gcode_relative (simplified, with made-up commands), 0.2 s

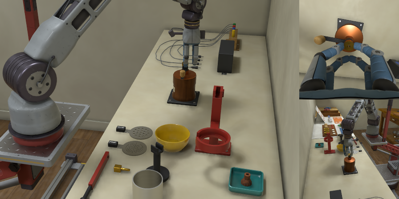R 694 519 986, 0 0 -100, -18 98 0, 19, tips 19 -17 146, 18 17 146, -18 5 142, -18 -5 142. Camera 855 -997 1619, -19 86 -47, 98 21 0

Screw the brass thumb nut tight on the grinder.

G91 G1 X-0.9 Y-8.0 Z-0.1 A-0.5 B-0.2 C-25.0 S3.9
